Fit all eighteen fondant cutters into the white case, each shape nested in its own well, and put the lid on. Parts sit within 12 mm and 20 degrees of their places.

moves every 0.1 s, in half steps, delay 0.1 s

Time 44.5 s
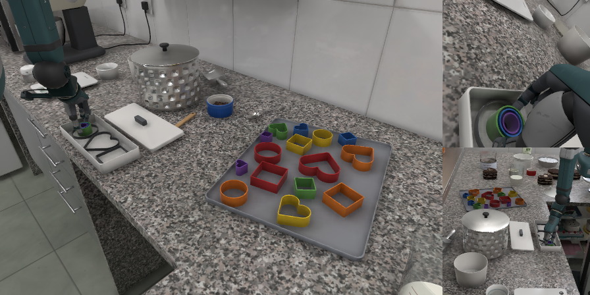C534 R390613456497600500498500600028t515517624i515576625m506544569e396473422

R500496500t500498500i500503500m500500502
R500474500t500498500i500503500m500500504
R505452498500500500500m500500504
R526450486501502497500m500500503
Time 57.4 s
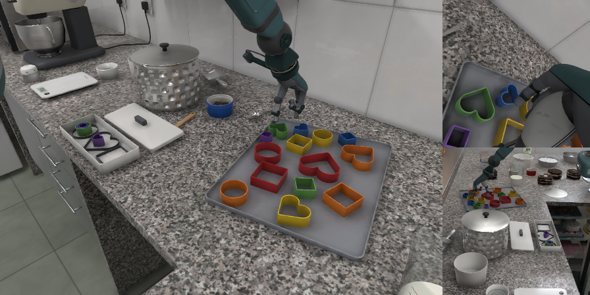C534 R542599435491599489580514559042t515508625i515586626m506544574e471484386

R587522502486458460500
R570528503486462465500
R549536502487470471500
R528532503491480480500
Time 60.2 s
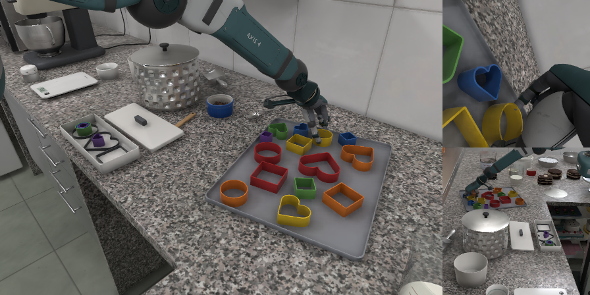C534 R565613435533592479553500585031t515514624i515577625m506544570e471515382

R500446496
R500442480500502500500
R496460462501506502500
R495488450501508502500
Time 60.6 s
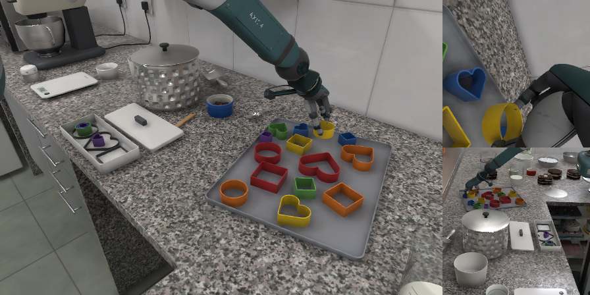C534 R565605434533592479553500585031t515514624i515577625m506544569e474503383

R495516445500506500500
R495536460498504501500
R499542483
R500540496
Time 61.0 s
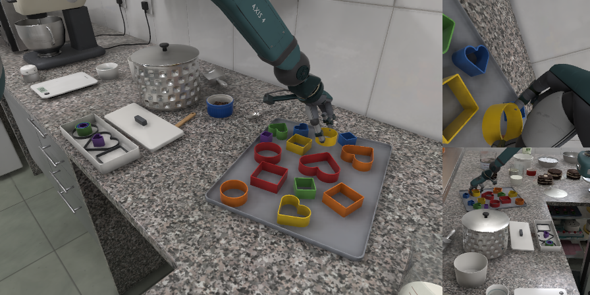C534 R563607424532592478557500582031t515514624i515577625m506544569e476497380

R501530497501504502500
R504516498509516511500
R505508498517530519500
R505502498522538523500
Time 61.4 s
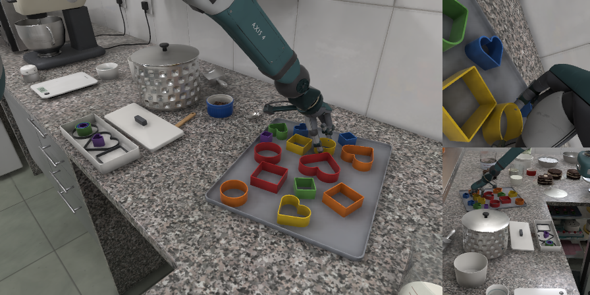C534 R563613424527594479561500579031t515514624i515577625m506544569e475504379

R505500496523540522500
R505500496524542520500
R505500496525542517500
R504500494524542515500
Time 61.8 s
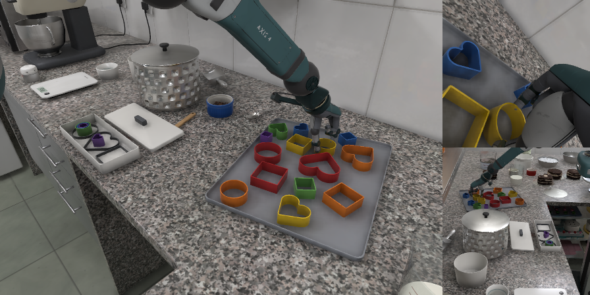C534 R564613423508599490581500558031t515514624i515578625m506544569e476507377

R502500495525540513500
R502500495526540510500
R502500495526536508500
R501502497503506501500
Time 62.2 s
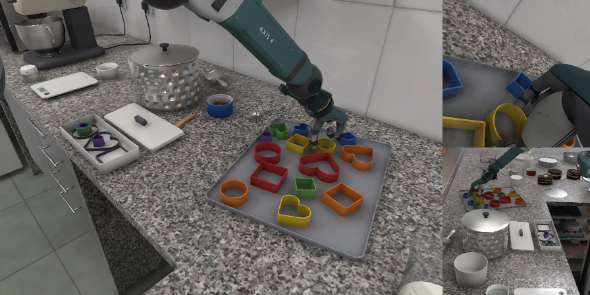C534 R564613423497600509595500532031t515514624i515578625m506544569e477507376

R499498503482476495500
R498486505482474495500
R499474503
R500478500
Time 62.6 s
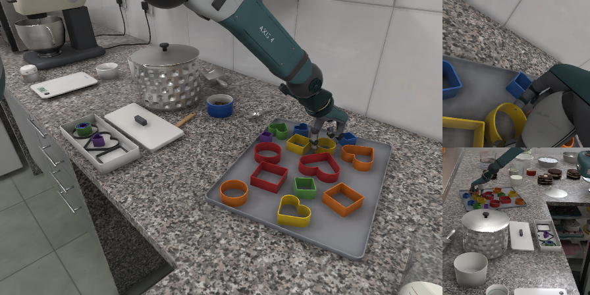C534 R564613423498600505593500536031t515514624i515578625m506544569e477506376

hold
hold
hold
R500484500
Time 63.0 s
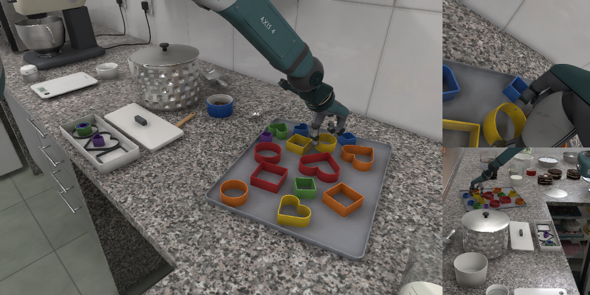C534 R564610423498600505593500537031t515514624i515578625m506544569e477503376

R497470499
R481462502500498500500
R461464507500496500500
R436472514500494500500
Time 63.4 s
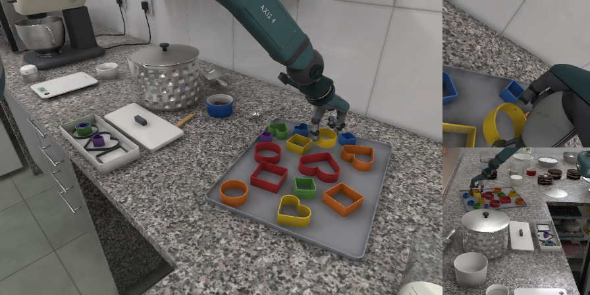C534 R562605423498600505593500538031t515514624i515578625m506544569e477496377

R413482517499492503500
R401492519499490503500
R395498521500488500500
R392500523500486500500
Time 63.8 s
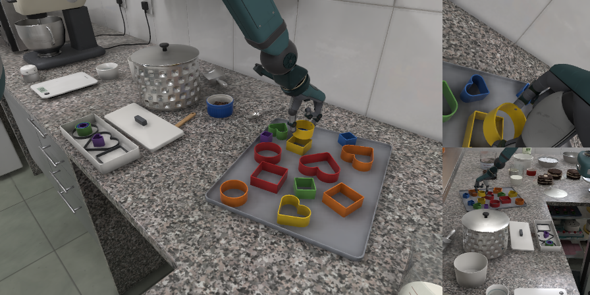C534 R546601426498600505590500543031t515514624i515578625m506544569e474480381

R388500524498486501500
R390500524499486503500
R392500523499486503500
R390500524501484502500
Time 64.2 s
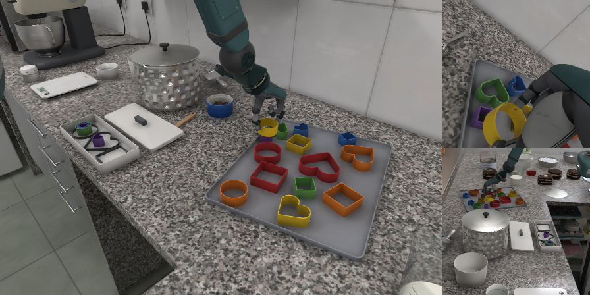C534 R523600431498600504586500552031t515514624i515578625m506544569e468470386

R390500524500484500500
R390502524500482500500
R390500524498482501500
R390500524499480503500
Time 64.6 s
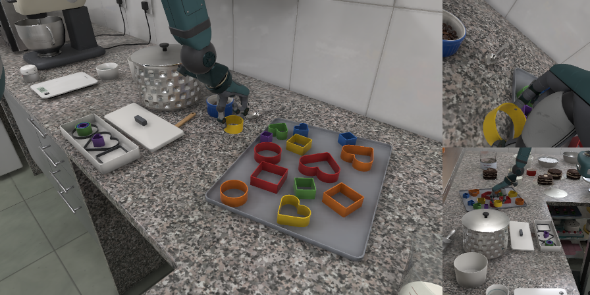C534 R500600435498600504579499562031t515514624i515578625m506544569e460465393

R390500524501480502500
R387502523501478502500
R387502523500478500500
R388500524500476500500
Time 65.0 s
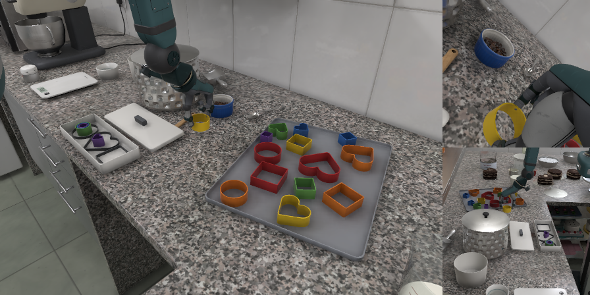C534 R477600439497600504569500573031t515514624i515578625m506544569e451462400

R388500524499476503500
R388500524499476503500
R388500524501474502500t500504500i501495500m500500499
R387500523500474500500
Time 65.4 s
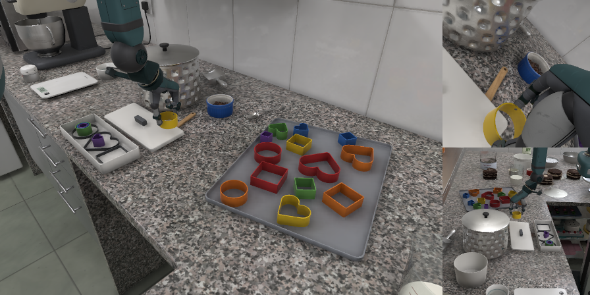C534 R455600444496600502555500584031t515514624i515578625m506544569e439460408

R387500523500472500500
R387500523501472502500
R387500523501472502500
R387500523501472502500
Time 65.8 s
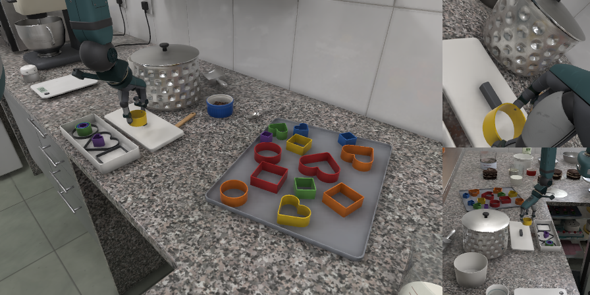C534 R432600448496600502537500593032t515514624i515577625m506544569e425460414

R386500521501472502500
R386500521501472502500
R391502521501474502500
R403506518501478502500
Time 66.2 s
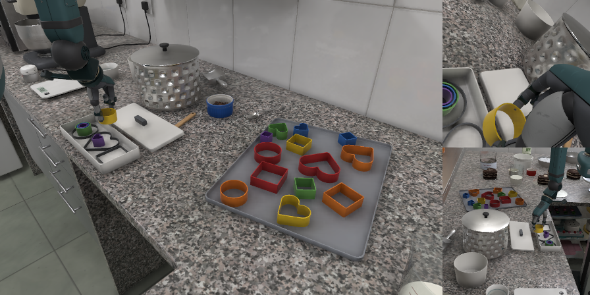C534 R409601453496600501517500598032t515514624i515577625m506544569e409460417

R421512514498480501500
R441518509498486501500
R459522507501490502500
R477516504
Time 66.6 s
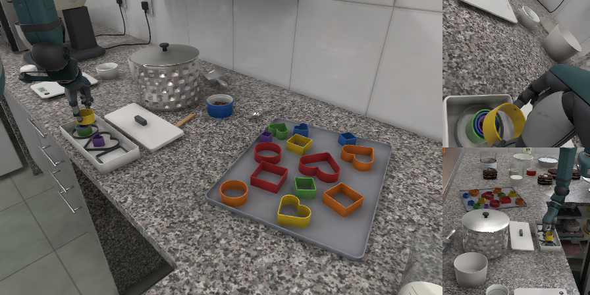C534 R393603456495600500503501600032t515514624i515577625m506544569e398463419

hold
R497500499
hold
R497500499500498500500
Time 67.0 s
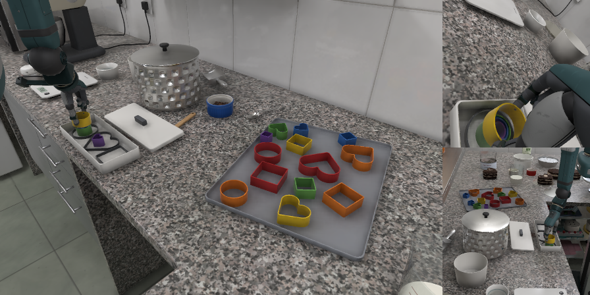C534 R390605457495600500501500600032t515514624i515577625m506544569e396465420

R497502499501488493500
R497504499502478486500
R497504499501484488500
R500504500
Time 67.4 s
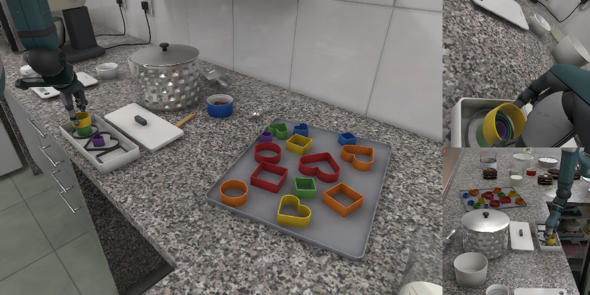C534 R389606457500600501493499600032t515514624i515577625m506544569e395465420

R500510500
R500516500500500500500
R500522500
R502526499
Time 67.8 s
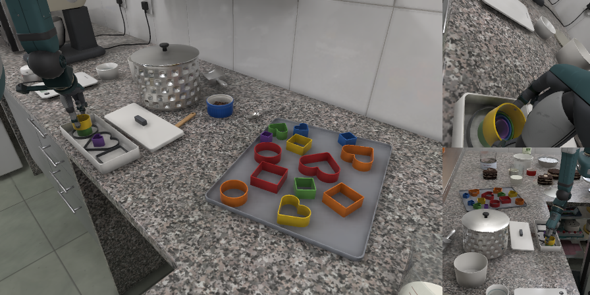C534 R389608457502600501491499600032t515514624i515577625m506544569e395467421

R502526499
R501522502
R500514500
hold
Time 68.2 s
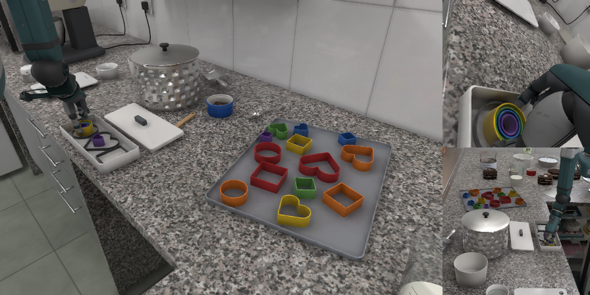C534 R389613457502600501491500600032t515514624i515577625m506544569e395472422

hold
Rt501503500i500497500
Rt500501500i500499500
Rt500499500i500501500
Rt500497500i500503500
Rt500496500i500504500
hold
Rt500499500i500503500m500500502
Rm500500504
R500496500t500499500i500503500m500500504
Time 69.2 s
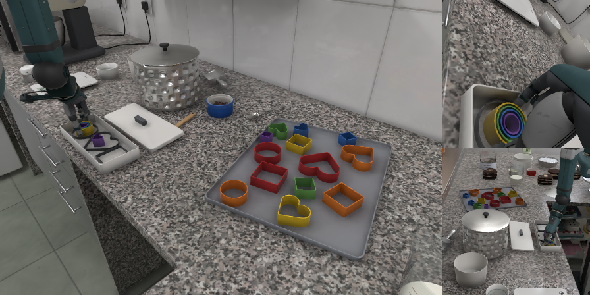C534 R389614457502600501491499600038t515510624i515582625m506544569e395473422

R500472500i500502500m500500503
R505448498m500500502
R523448483500506500500
R547464468500512500500t500494500i500506500
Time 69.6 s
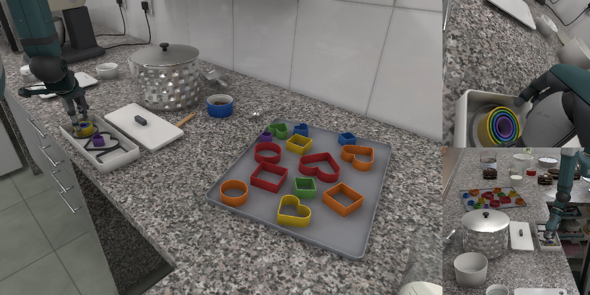C534 R390608457502600501491499600040t515509624i515584625m506544573e396468421

R570480455499520503500
R584490444499526503500
R591496439499528503500
R593498438501528502500
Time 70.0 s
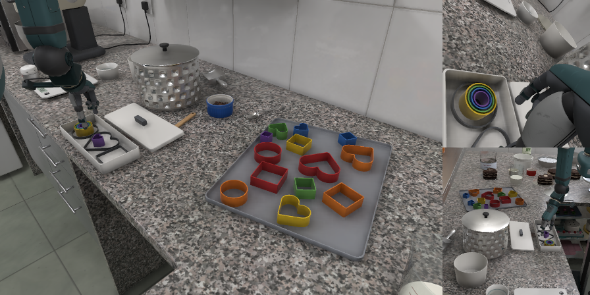C534 R403603448501600501504499600048t515504624i515590625m506544574e405462419

R595500439501530502500
R595502439501532502500
R596502436499534503500
R596500436498534501500
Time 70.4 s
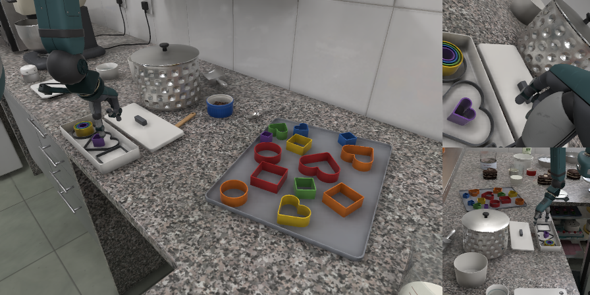C534 R421603435499600501526499596048t515503624i515590625m506544574e421463416

R595500437500536500500
R595500437501536502500
R596500436501538502500
R596500436500538500500
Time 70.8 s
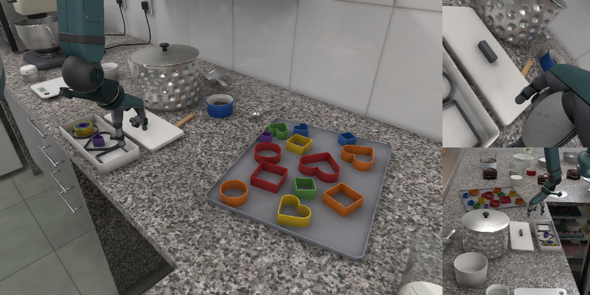C534 R440603422498600501550500586048t515503624i515590625m506544574e438464410

R594502435500536500500
R594500435500536500500
R594500435500538500500
R596500435503536501500
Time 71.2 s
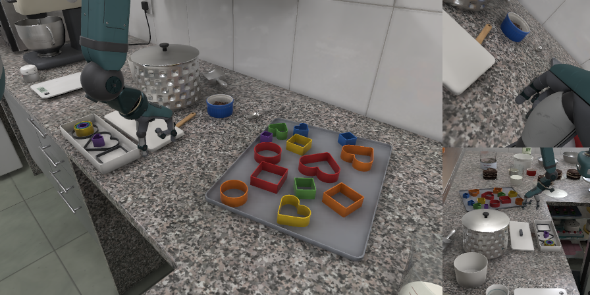C534 R459603409497600503572500570048t515503624i515590625m506544574e455464398

R596500435502536499500
R596498435500534500500
R594500435500532500500
R591502434500532500500
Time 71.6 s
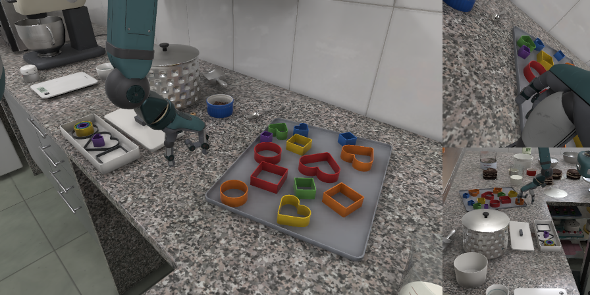C534 R478603396497600505587500549048t515503624i515590625m506544574e467463383

R586506439502528499500
R578510445502524499500
R559518456500518500500
R541524468500512500500
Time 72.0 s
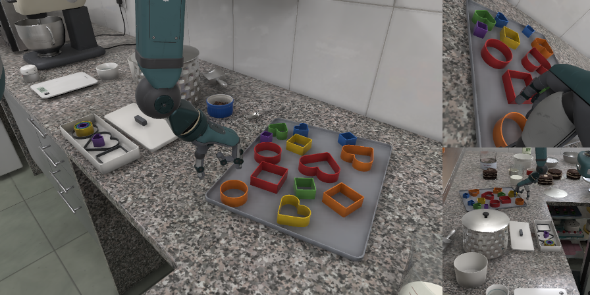C534 R496604385498600507595500530048t515503624i515590625m506544574e474464370

R522518481500506500500
hold
hold
hold
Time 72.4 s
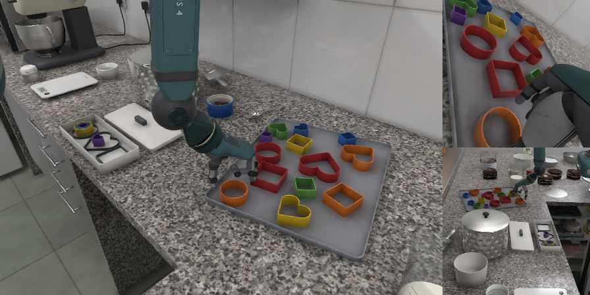C534 R502608380498600507597500524048t515503624i515590625m506544574e477467367

R502512499
R501522497t500501500i500499500
R499528498t500505500i500496500m500500499
R500524500t500501500i500499500m500500501
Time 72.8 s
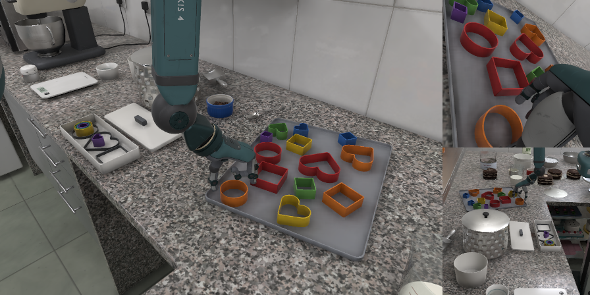C534 R502610380498600507597500524048t515503624i515590625m506544574e477469367

R500516500t500505500i500496500m500500499
Rt501500500i500499500m500500501
Ri500501500
Rt500504500i500495500
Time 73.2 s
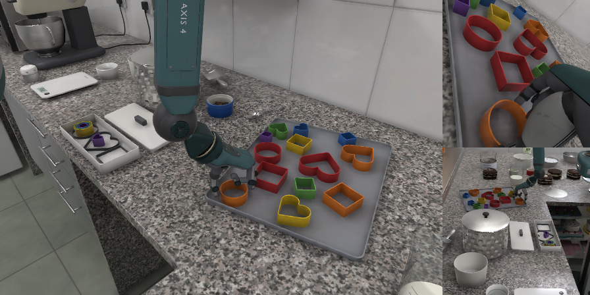C534 R502613380498600507597500524043t515507624i515586625m506544574e478473367

Ri500495500
hold
Rt500501500i500499500
Rt500503500i500496500m500500498
Rm500500497
Rt500504500m500500497
Rm500500497
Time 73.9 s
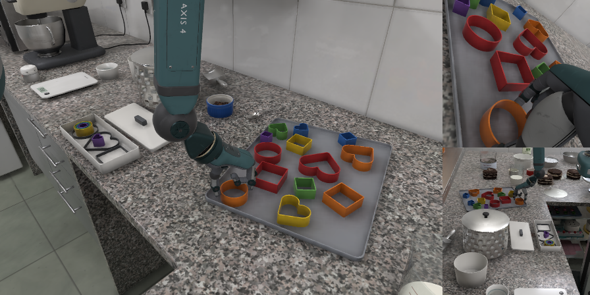C534 R502613380498600507597500524039t515509624i515583625m506544573e478473367

Rm500500497
R500494500i501496500
R500472500m500500498
R498450501
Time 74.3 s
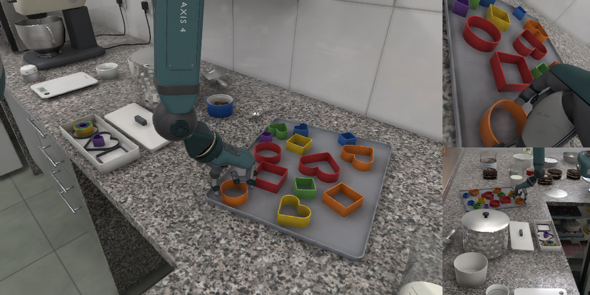C534 R502612380498600507597500524039t515510624i515583625m506544569e478472367

R486446508500498500500
R470458520500492500500
R450472536500486500500
R434484548500482500500
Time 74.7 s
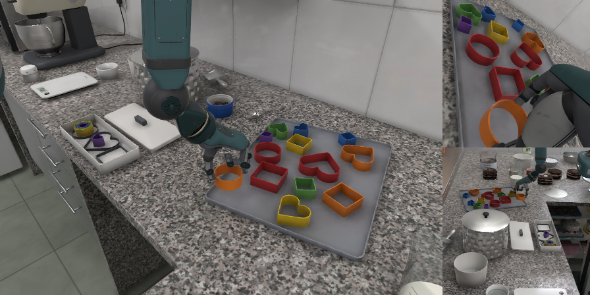C534 R497602383498600507596500528039t515510624i516583626m506544568e475463368

R420492556500478500500
R413496559500474500500
R412500562500472500500
R412502562501472502500
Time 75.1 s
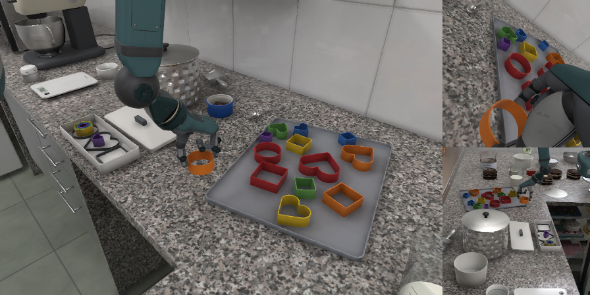C534 R481600394497600506590500544039t515510624i516583626m506544568e469461379

R411500565501470502500t501504500i499496500
R411500565501468502500
R410500563500468500500
R410500563500466500500
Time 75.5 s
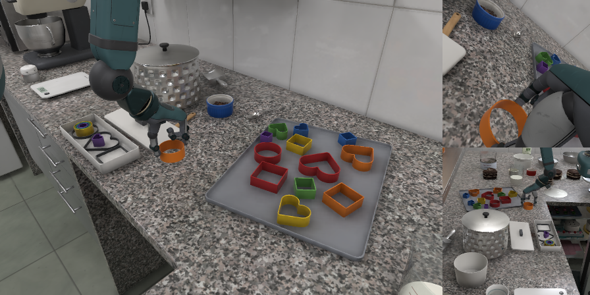C534 R463601407496600505578500563039t515510624i514583626m506544568e459462393

R408500564501466502500
R408500564501466502500
R408500564501468502500
R408500564501468502500
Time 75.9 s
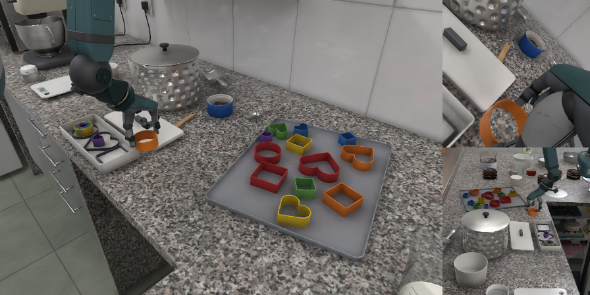C534 R444601419495600504560500580039t516510624i514583625m506544568e444462405

R408500564501468502500
R409498561501468502500
R409498561501470502500
R407500562501470502500
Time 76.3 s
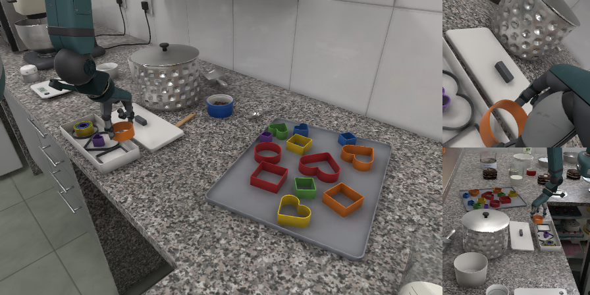C534 R426601432493600502540501592039t516510624i514583625m506544568e427461414

R408500564501470502500
R409500561500472500500
R410500558501474502500
R413502555501478502500
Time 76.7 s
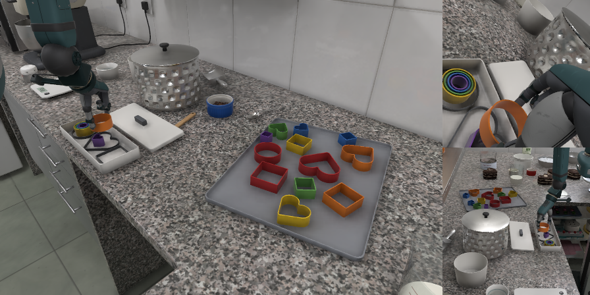C534 R407601445493600501520501598039t516510624i514583625m506544568e411460417

R423506548501482502500
R437510540501484502500
R452516530500488500500
R467518519501492502500
